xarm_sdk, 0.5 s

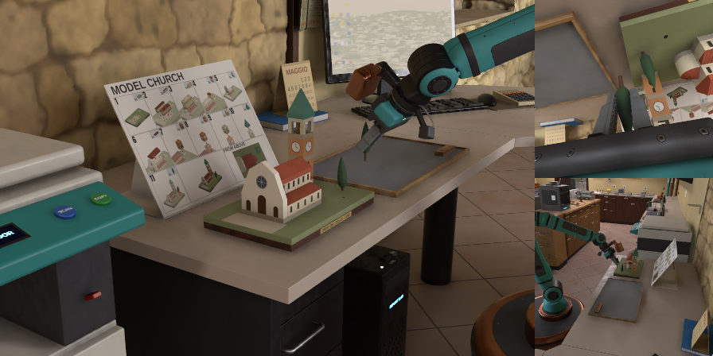R 542 -107 127, 53 -36 -77, 56 83 -1, 19. Camera 693 1395 535, 4 -95 -31, -100 -4 -1
arm.set_servo_cartesian([542.4, -106.5, 127.0, -179.5, 39.9, 146.3])
arm.set_gripper_position(147)

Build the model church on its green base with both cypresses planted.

arm.set_servo_cartesian([592.5, -37.0, 83.0, -180.0, 41.8, 146.5])
arm.set_gripper_position(71)
